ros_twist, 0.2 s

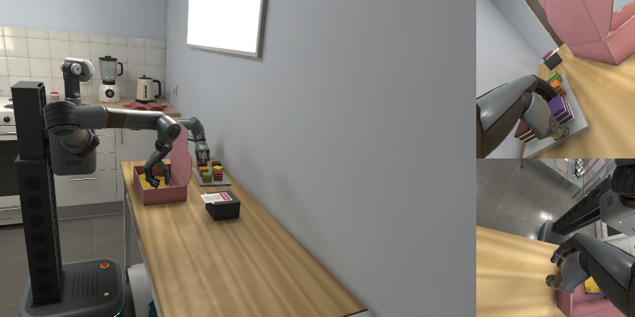R 358 -378 945, 37 -7 -93, -83 42 -36, 26, tips 17 25 123, 25 68 124, 6 68 124, -15 69 121. L 651 61 840, 0 -30 -96, 1 96 -30, 60, tips 17 -8 124, 27 -85 125, 6 -84 125, -13 -40 67. Base. Camera 137 -1598 1478, 38 87 -32, 92 -37 9

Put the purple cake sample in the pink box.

right_twist: {linear: {x: 0.000, y: 0.000, z: 0.000}, angular: {x: 0.00, y: 0.00, z: 0.00}}
right_gripper: {position: 0.026}
right_thumb: {thumb_x: 0.000, thumb_y: 0.000, thumb_z: 0.000}
right_index: {index_x: 0.000, index_y: 0.000, index_z: 0.000}
right_middle: {middle_x: 0.000, middle_y: 0.000, middle_z: 0.000}
right_ring: {ring_x: 0.000, ring_y: 0.000, ring_z: 0.000}
left_twist: {linear: {x: 0.000, y: 0.000, z: 0.000}, angular: {x: 0.00, y: 0.00, z: 0.00}}
left_gripper: {position: 0.051}
left_thumb: {thumb_x: 0.003, thumb_y: -0.025, thumb_z: 0.000}
left_index: {index_x: -0.001, index_y: 0.021, index_z: 0.000}
left_middle: {middle_x: 0.000, middle_y: 0.024, middle_z: 0.000}
left_ring: {ring_x: 0.000, ring_y: 0.000, ring_z: 0.000}
cmd_vel: {linear: {x: 0.000, y: 0.000}, angular: {z: 0.00}}
